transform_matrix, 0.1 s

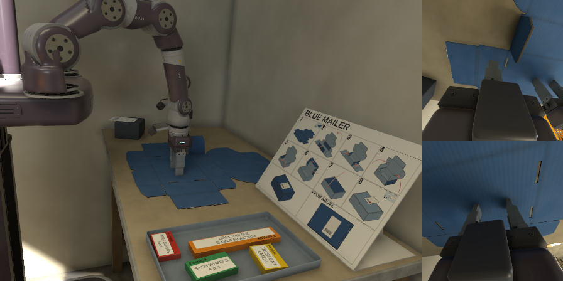R 417 -45 815, 0 0 -100, 0 -100 0, 57. L 483 157 865, 1 -1 -100, 0 -100 1, 0. Base. Camera 119 -1038 1235, 37 88 -29, 93 -37 8
right matrix: 1.000 0.000 -0.002 0.417 0.000 -1.000 0.000 -0.045 -0.002 0.000 -1.000 0.815; gripper: 0.057
left matrix: 1.000 -0.003 0.005 0.483 -0.003 -1.000 -0.009 0.157 0.005 0.009 -1.000 0.865; gripper: 0.000
base: 0.000 0.000 0.000

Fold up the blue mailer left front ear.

right matrix: 1.000 0.000 -0.005 0.417 0.000 -1.000 0.001 -0.046 -0.005 -0.001 -1.000 0.804
left matrix: 1.000 -0.003 -0.003 0.432 -0.003 -1.000 -0.005 0.177 -0.003 0.005 -1.000 0.860
